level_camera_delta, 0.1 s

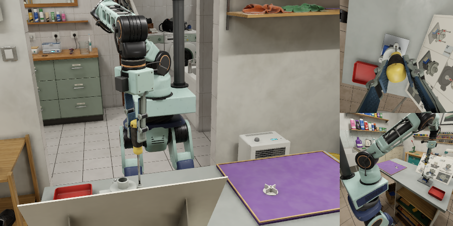R -100 363 861, -1 100 0, 69 1 -73, 30. Base. Camera 636, -1 34 94, 100 2 0

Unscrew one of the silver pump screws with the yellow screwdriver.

R500502500500498499470 B500500500
